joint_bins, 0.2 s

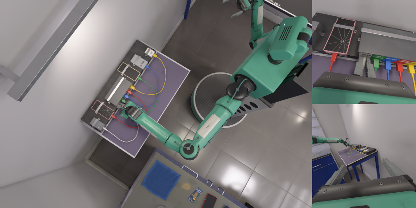R joints 7 14 26 133 -83 88 -34, 441 -225 1055, 40 92 -7, 92 -40 -2, 110. L joints 75 93 -90 89 -96 31 9, 566 719 910, 68 11 -73, 15 -99 0, 10. Torso joints 602. Base. Camera 242 712 2238, 11 -12 -99, -75 -66 -1

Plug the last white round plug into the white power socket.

128 128 128 128 128 128 128 255 128 127 128 126 131 127 126 64 128 128 128 128
